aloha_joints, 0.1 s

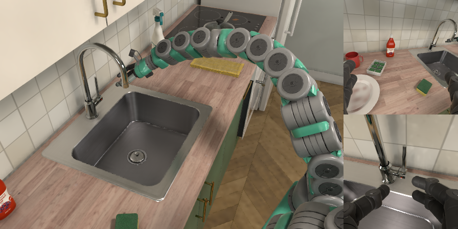R joints -26 12 23 16 10 11 30, 866 -96 1068, 67 48 -56, 58 -82 -1, 32, tips 0 -25 145, 12 24 147, -12 24 146. L joints 95 -2 27 28 19 28 1, 221 508 1252, 94 -16 -29, -14 -99 9, 126, tips 0 75 145, 12 -74 147, -12 -74 147. Camera 30 541 1754, 51 -57 -64, -75 -66 0
[1.658, -0.040, 0.479, 0.490, 0.324, 0.495, 0.013, 1.00, 0.000, 0.075, 0.145, 0.012, -0.074, 0.147, -0.012, -0.074, 0.147, -0.455, 0.201, 0.408, 0.273, 0.170, 0.195, 0.528, 0.26, 0.000, -0.025, 0.145, 0.012, 0.024, 0.147, -0.012, 0.024, 0.146]

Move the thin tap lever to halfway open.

[1.657, -0.040, 0.478, 0.490, 0.325, 0.495, 0.013, 1.00, 0.000, 0.075, 0.145, 0.012, -0.074, 0.147, -0.012, -0.074, 0.147, -0.538, 0.256, 0.423, 0.204, 0.315, 0.245, 0.415, 0.26, 0.000, -0.025, 0.145, 0.012, 0.024, 0.146, -0.012, 0.024, 0.147]
